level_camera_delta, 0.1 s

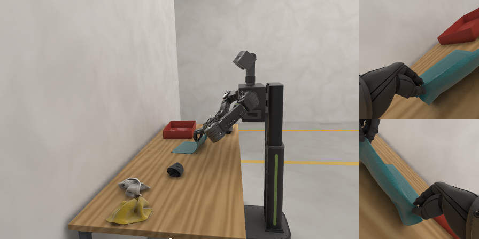R 174 586 2029, -29 96 3, -95 -29 9, 0, tips 14 32 105, 19 44 106, 3 43 106, -11 39 102, -24 40 92. L 97 570 1815, -20 95 24, 88 28 -38, 0, tips 13 -33 106, 19 -45 106, 4 -43 107, -10 -39 102, -23 -40 92. Base. Camera 676, -1 22 98, 100 6 0

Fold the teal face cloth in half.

R515516497501498508500t501516493i498490496m500496497r500500500l500500500 L513512497504499507500t502480492i499510496m500507497r500500500l500499500 B500500500
